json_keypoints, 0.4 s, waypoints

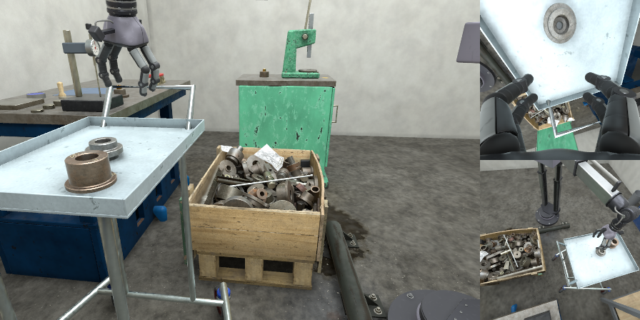R 592 871 776, 23 -5 -97, 83 53 17, 81, tips 18 -49 147, 18 47 147, -18 47 147, -18 -47 147. Camera -153 1117 868, 74 -57 -36, -61 -79 -1
{"arm": {"points": [564.8, 876.5, 892.5, 550.0, 844.1, 767.4, 633.9, 896.9, 784.2], "thumb": [18.4, -49.1, 146.6], "index": [18.4, 47.4, 146.7], "middle": [-18.4, 47.4, 146.8], "ring": [-18.4, -47.5, 146.7]}}

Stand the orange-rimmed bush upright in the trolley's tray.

{"arm": {"points": [584.9, 779.8, 893.7, 568.1, 776.6, 764.2, 667.0, 787.0, 792.3], "thumb": [18.4, -49.7, 146.5], "index": [18.4, 49.7, 146.7], "middle": [-18.4, 49.7, 146.8], "ring": [-18.4, -49.7, 146.7]}}
